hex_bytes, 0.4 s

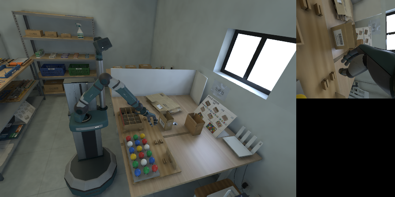R 135 870 1009, 34 85 -41, 77 0 64, 18, tips 15 30 124, 24 63 125, 6 64 125. Base. Camera 1761, 5 51 86, 100 -10 0

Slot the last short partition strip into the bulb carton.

69B7A58EE853800886CE98008008008008008008008008008038007FD
